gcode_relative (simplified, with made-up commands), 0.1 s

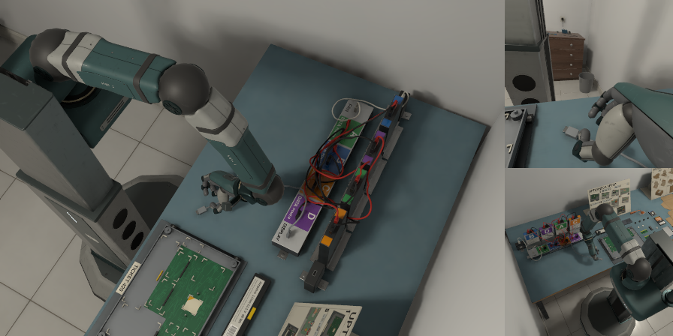R 49 -331 38, -47 30 -83, 54 84 0, 13, tips 17 27 106, 18 67 108, 6 44 74. Base. Camera -356 -826 1431, 35 28 -89, 51 -86 -7

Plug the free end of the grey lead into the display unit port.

G91 G1 X-5.0 Y3.6 Z-11.7 A-0.4 B-1.0 C0.0 S13.1
